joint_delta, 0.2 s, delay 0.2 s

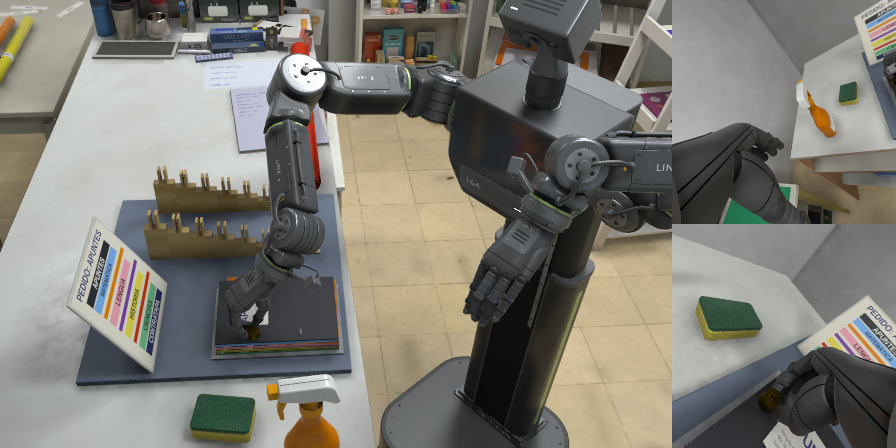R joints 108 25 -122 90 66 -62 92, 620 -124 61, 0 0 -100, 96 -29 0, 1, tips 9 32 103, 21 52 106, 5 40 101, -8 36 47, -18 35 43. L joints -10 130 38 121 106 -63 55, 444 221 306, 0 0 -100, -100 0 0, 81, tips 13 10 103, 18 -89 104, 3 -90 105, -11 -90 102, -24 -88 86. Torso joints 803. Base. Camera 1038 564 990, -50 -56 -66, -75 66 1

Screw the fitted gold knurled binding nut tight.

R499493502496504490510499t507524488i496482493m499496498r500500500l500500500 L501498499501500500499500 B500500500
